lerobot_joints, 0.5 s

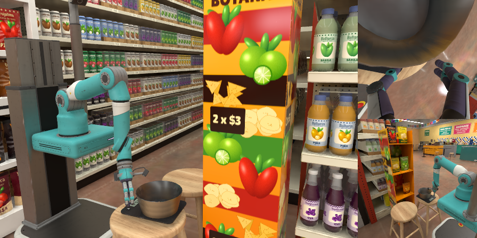R joints 4 64 118 49 -39 12, 453 -107 515, 38 -37 -85, 61 -59 53, 65, tips 0 -40 122, 10 40 123, -10 39 123. Torso joints 357. Camera 1068 -825 1020, -47 86 -20, 88 48 -1
{"j1.pos": 4.2, "j2.pos": 63.8, "j3.pos": 117.7, "j4.pos": 48.6, "j5.pos": -38.7, "j6.pos": 11.7, "grip.pos": 61, "thumb_x.pos": 0.0, "thumb_y.pos": -40.0, "thumb_z.pos": 122.0, "index_x.pos": 9.7, "index_y.pos": 39.5, "index_z.pos": 122.9, "middle_x.pos": -9.7, "middle_y.pos": 39.1, "middle_z.pos": 123.3, "t1.pos": 356.6}

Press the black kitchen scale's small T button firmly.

{"j1.pos": 4.4, "j2.pos": 68.2, "j3.pos": 114.8, "j4.pos": 47.5, "j5.pos": -40.0, "j6.pos": 13.6, "grip.pos": 62, "thumb_x.pos": 0.0, "thumb_y.pos": -40.3, "thumb_z.pos": 121.9, "index_x.pos": 9.7, "index_y.pos": 39.8, "index_z.pos": 122.9, "middle_x.pos": -9.7, "middle_y.pos": 39.5, "middle_z.pos": 123.3, "t1.pos": 356.5}
